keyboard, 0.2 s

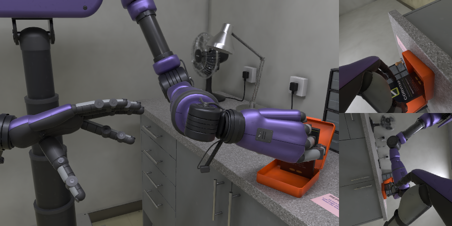R -172 367 743, 79 56 -25, 56 -49 66, 168, tips 26 -19 216, 37 183 218, 8 261 185, -30 248 177, -65 213 153. L 388 354 855, 66 25 71, -73 0 68, 63, tips 26 -20 218, 26 -139 219, 11 -79 110, -17 -75 98, -39 -73 89. Camera 468, 0 29 96, 100 0 0

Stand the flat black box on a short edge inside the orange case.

L> r1 w1 x15
